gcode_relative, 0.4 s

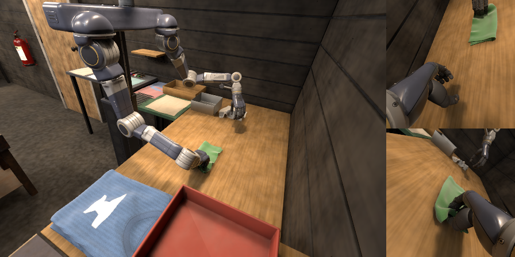R 431 -60 818, 0 20 -98, 0 98 20, 5, tips 15 41 121, 20 61 125, 4 61 124, -12 58 122, -27 60 110. L 474 380 914, -6 5 -100, -65 76 8, 45, tips 15 -17 124, 21 -77 125, 4 -77 126, -13 -77 121, -28 -79 109. Base. Camera 674 -651 1469, -36 75 -55, 89 46 5

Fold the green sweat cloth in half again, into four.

T1 G91 G1 X-0.2 Y0.3 Z1.8 A0.0 B0.0 C0.0 S0.0
T1 M100 (thumb) 0.4 2.3 -0.4
T1 M100 (index) 0.4 -2.3 -0.3
T1 M100 (middle) 0.3 -2.9 -0.3
T1 M100 (ring) 0.0 -1.4 -0.8
T1 M100 (little) -0.1 -2.1 0.0
T2 G91 G1 X0.0 Y0.0 Z0.0 A0.0 B0.0 C0.0 S45.4
